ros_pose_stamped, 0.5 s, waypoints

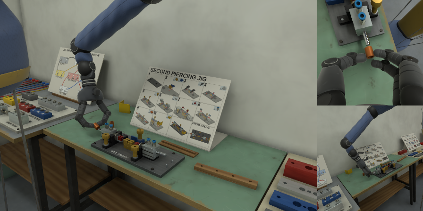R 609 -66 42, -34 -28 -90, -75 66 8, 12, tips 0 -19 159, 15 17 161, -15 13 159. Base. Camera -317 -604 521, 91 25 -34, 27 -96 2
pose: {position: {x: 0.6092, y: -0.0657, z: 0.0425}, orientation: {x: 0.409, y: -0.885, z: 0.056, w: 0.216}}
gripper: {position: 0.0116}
thumb: {thumb_x: 0.0000, thumb_y: -0.0191, thumb_z: 0.1590}
index: {index_x: 0.0152, index_y: 0.0170, index_z: 0.1606}
middle: {middle_x: -0.0152, middle_y: 0.0130, middle_z: 0.1589}
base: {forward: 0.0000, left: 0.0000, turn_left: 0.000}

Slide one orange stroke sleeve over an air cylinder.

pose: {position: {x: 0.6050, y: -0.0728, z: 0.0418}, orientation: {x: 0.401, y: -0.887, z: 0.058, w: 0.221}}
gripper: {position: 0.0000}
thumb: {thumb_x: 0.0000, thumb_y: -0.0166, thumb_z: 0.1576}
index: {index_x: 0.0152, index_y: 0.0126, index_z: 0.1586}
middle: {middle_x: -0.0152, middle_y: 0.0132, middle_z: 0.1588}
